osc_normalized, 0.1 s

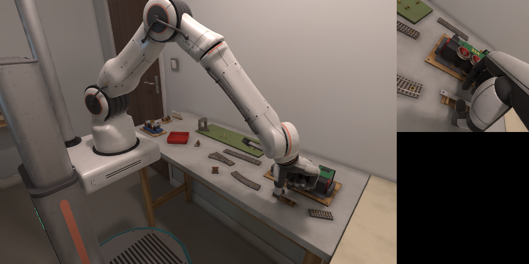R 387 -539 877, 1 0 -100, 99 -16 1, 13, tips 24 42 155, 25 90 157, 9 62 105, -14 57 94, -30 56 85. Camera -232 -722 1376, 65 63 -42, 69 -72 -2

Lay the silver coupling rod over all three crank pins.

[0.000, -0.001, -0.028, 0.000, 0.000, 0.000, 0.86, 0.000, 0.000, 0.000, -0.001, -0.007, 0.000, 0.000, 0.000, 0.000, 0.000, 0.000, 0.000, 0.000, 0.000, 0.000]
